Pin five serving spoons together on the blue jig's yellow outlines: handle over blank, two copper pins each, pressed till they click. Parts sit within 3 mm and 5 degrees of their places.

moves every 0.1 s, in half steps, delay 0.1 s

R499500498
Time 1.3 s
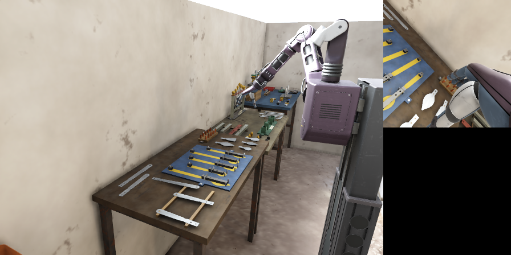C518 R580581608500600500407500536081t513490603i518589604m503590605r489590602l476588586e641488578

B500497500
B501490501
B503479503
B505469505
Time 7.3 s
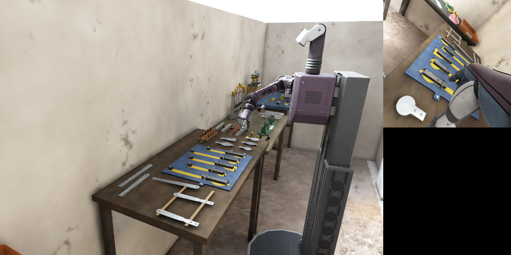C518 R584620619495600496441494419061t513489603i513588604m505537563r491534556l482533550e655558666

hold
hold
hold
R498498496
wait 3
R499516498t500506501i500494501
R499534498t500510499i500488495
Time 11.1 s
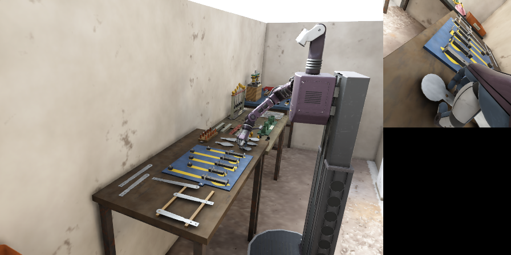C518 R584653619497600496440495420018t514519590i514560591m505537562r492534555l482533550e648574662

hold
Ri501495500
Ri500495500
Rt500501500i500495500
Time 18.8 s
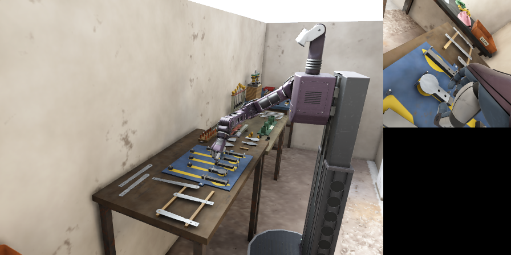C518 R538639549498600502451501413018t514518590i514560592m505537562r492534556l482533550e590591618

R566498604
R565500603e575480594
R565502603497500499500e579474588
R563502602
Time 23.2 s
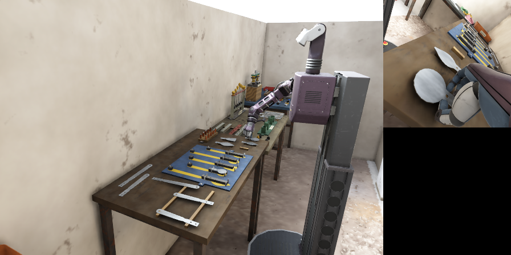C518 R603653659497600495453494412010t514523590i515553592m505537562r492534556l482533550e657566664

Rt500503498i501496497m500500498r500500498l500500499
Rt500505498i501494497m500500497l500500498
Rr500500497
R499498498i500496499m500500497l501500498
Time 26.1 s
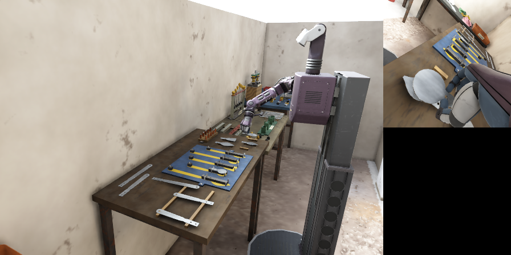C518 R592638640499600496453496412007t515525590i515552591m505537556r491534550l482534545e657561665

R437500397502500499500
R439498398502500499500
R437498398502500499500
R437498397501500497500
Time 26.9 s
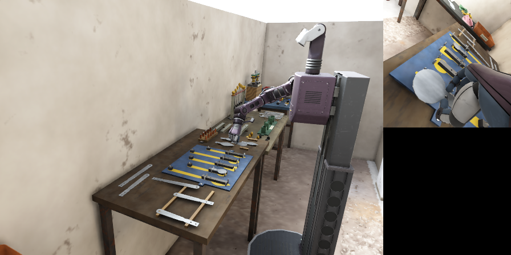C518 R568638601501600498453499412007t515525590i515552591m505537556r491534550l482534545e629578658

R440502399502500499500
R448516413502500499500
R460532432
R478540457
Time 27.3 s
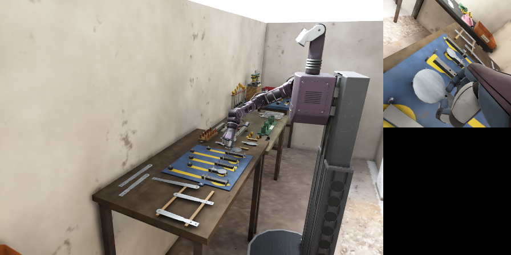C518 R556639582502600499453500412007t515525590i515552591m505537556r491534550l482534545e612584648

R491536480
R498520494
hold
hold
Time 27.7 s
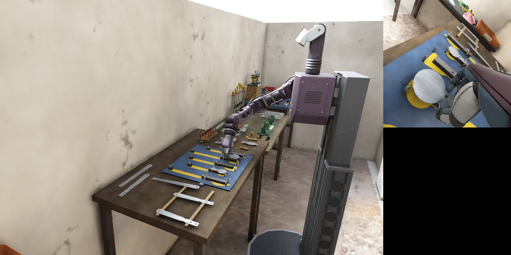C518 R553646576502600499453500412007t515525590i515552591m505537556r491534550l482534545e609589642

R502500499
hold
hold
R501498497502500499500
hold
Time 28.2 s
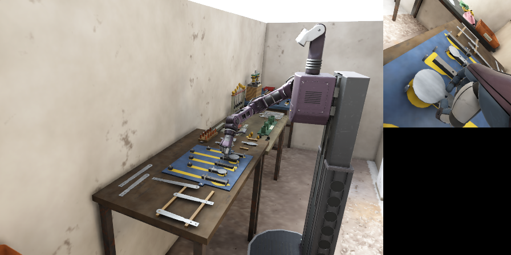C518 R553646577502600499453500412007t515525590i515552591m505537556r491534550l482534545e609589642

R501498497
R502500499
hold
hold
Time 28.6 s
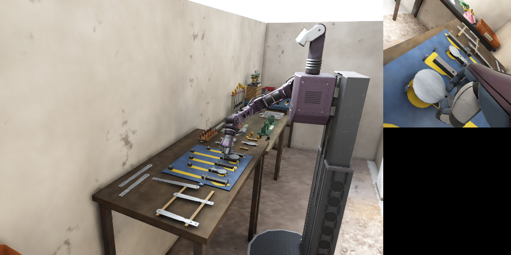C518 R553646577502600500453501412007t515525590i515552591m505537556r491534550l482534545e609589642

hold
R499502498
R499506498501500497500
R500508496
R500508496
R501508497
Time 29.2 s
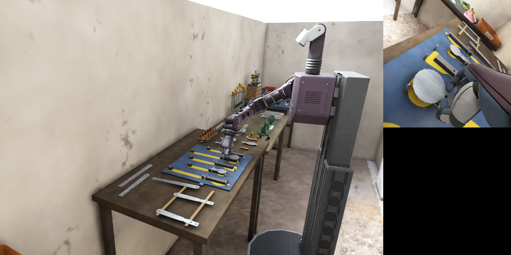C518 R553647577503600500453502412007t515525590i515552591m505537556r491534550l482534545e608589642

R502508499
R501506497
R501506497
hold
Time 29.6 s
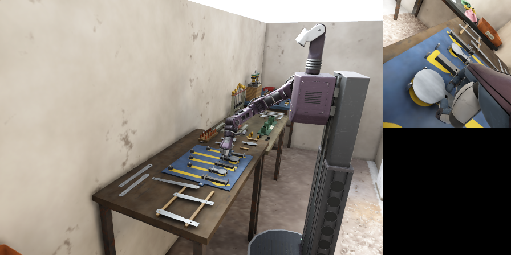C518 R553649577504600500453502412007t515525590i515552591m505537556r491534550l482534545e608590641

hold
hold
R499500498i501497499
Rt500501500i500499500
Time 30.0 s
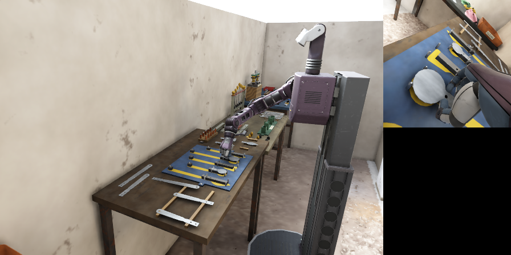C518 R553649577503600500453502412007t515525590i515552591m505537556r491534550l482534545e609590641

Rt500499500i500501500
R501500497t500496501i500503500
Rt499494500i499505499
Rt499494500i499507500m500500503r500500502l500499502
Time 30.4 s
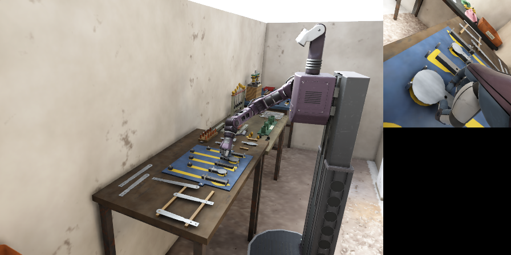C518 R553650577503600500453502412011t515522591i515554591m505537556r491534550l482534545e608590641

Rt499497500m500500505
Rm500500505l500499503
R501496497r500500502
R502484499m500500502l501499502
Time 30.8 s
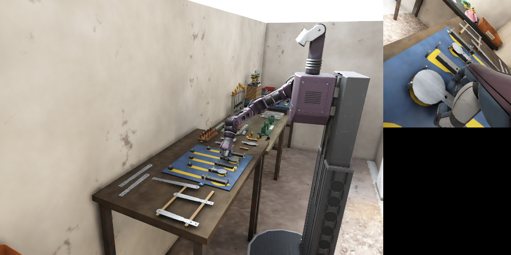C518 R553650577503600500453502412018t514518591i514560591m505536561r491534552l482533548e608590641

R504466505r500500502l500500501
R513448521r500500502l500500501
R525442539l500500501
R543456564498500501500
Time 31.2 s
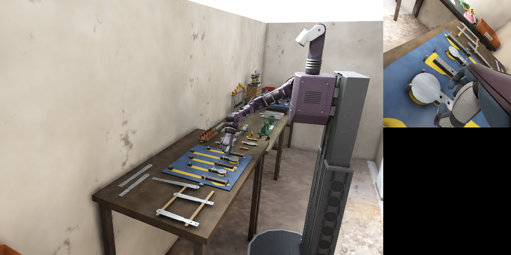C518 R555642579503600500453502412018t513518591i514560591m505536562r491534555l482533549e609588643

R558476586499500503500
R565492596497500503500
R566498598497500503500
R565500596
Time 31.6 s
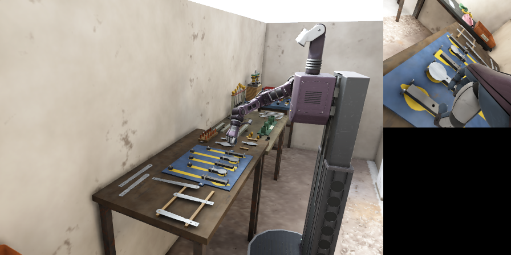C518 R565638596501600499453500412018t513518591i514560591m505536562r491534555l482532550e623580655

R566500598498500501500
R564500599496500502500
R564502599497500503500
R564500599497500503500
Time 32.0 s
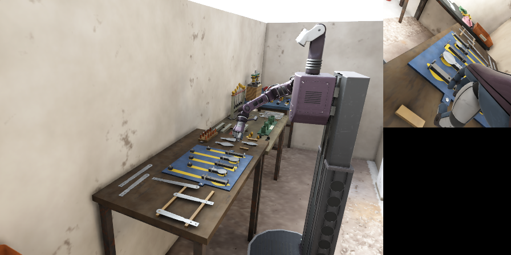C518 R578638616500600497453497412018t513518591i514560591m505536562r491534555l482532550e641572662

R562504595499500503500
R556512587499500503500
R548522573
R531530548
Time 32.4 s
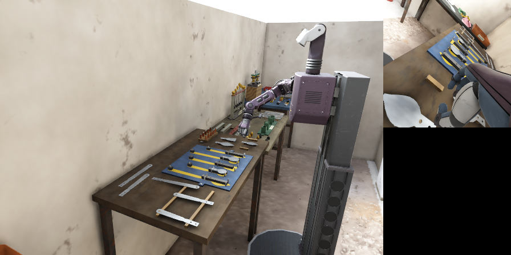C518 R589639634497600495453495412018t513518591i514560591m505536562r491534555l482532550e654564665

R517532525
R505524507
R500510500500500500500
hold
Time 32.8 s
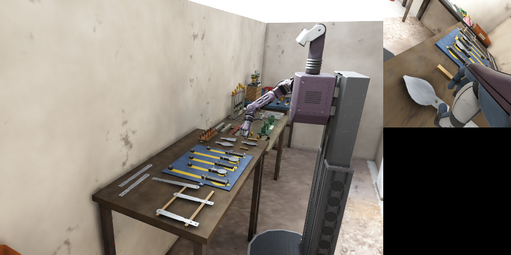C518 R593645639497600495453495412018t513518591i514560591m505536562r491534555l482532550e656564664

hold
R499512498
R499524498
R501534497e484514498
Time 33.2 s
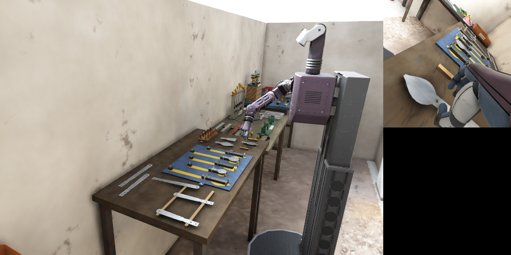C518 R593646639497600495453494412018t513518591i514560591m505536562r491534555l482532550e656565664

R501532497e486514497
R499524498
R499518498
hold
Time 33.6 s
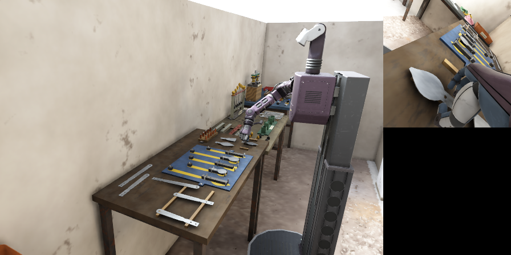C518 R593652639497600495453494412018t513518591i514560591m505536562r491534555l482532550e654568664

hold
hold
Rt501505500i501495500
hold
Ri501495500
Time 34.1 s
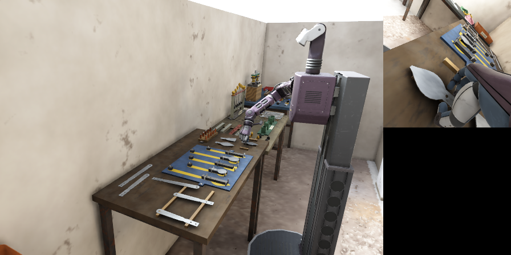C518 R593653639497600495453494412014t514520591i514557592m505536562r491534555l482532550e653568663

Rt500502500i500495500
Rt500502499i500495500
Rt500502499i500497500
R501500497t500500499i500499499
Rt501503499i501496498m500500498r500500498l500501499
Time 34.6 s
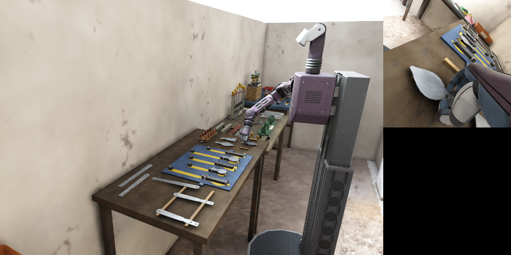C518 R593653639497600495453494412009t514523591i515552592m505536562r491534555l482532550e653568663

Rt501505498i501494497m500500497l501500498
R499496498r500500498l501500498
R499494498t500506498i501494498m500500497r500500498l501500498
R499488498t500503499i501496499r500500498l501500498
